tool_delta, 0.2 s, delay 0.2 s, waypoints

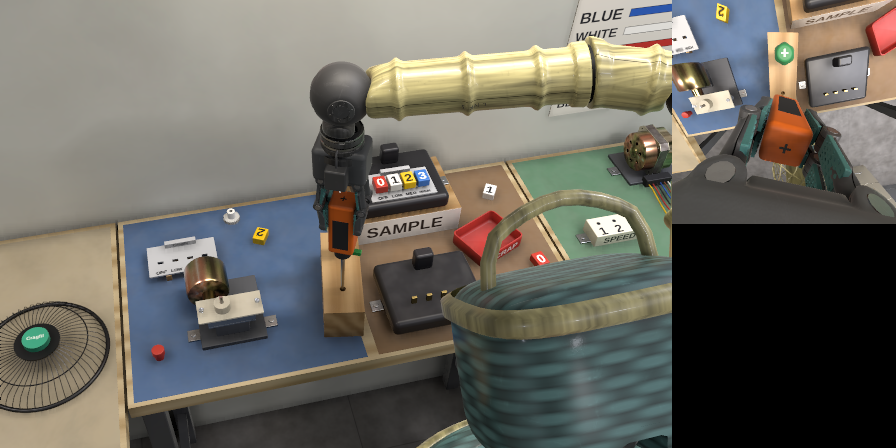R 19 843 840, 3 100 -1, 97 -3 -24, 42. Camera 1950, 1 72 70, 100 -1 0

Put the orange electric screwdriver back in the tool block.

R500499556500500499490
